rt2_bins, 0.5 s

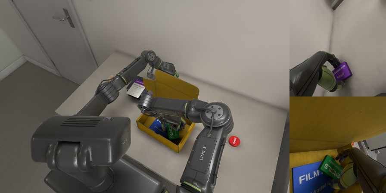R 397 -22 39, -18 -17 -97, 61 -79 2, 62, tips 15 8 124, 24 85 126, 6 84 125, -10 41 60, -22 41 54. L 685 150 20, 16 5 -99, -40 91 -3, 43, tips 15 -16 124, 24 -74 125, 6 -75 125, -10 -40 61, -21 -40 55. Base. Camera 9 -192 874, 47 38 -80, 53 -84 -9

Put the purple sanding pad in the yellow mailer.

0 125 127 183 128 128 128 94 128 129 128 128 128 128 128 128 128 128 127 130 128 128 130 128 128 150 128 128 128 179 128 128 128 128 128 128 128 128 128 128 127 126 127 128 126 128 128 128
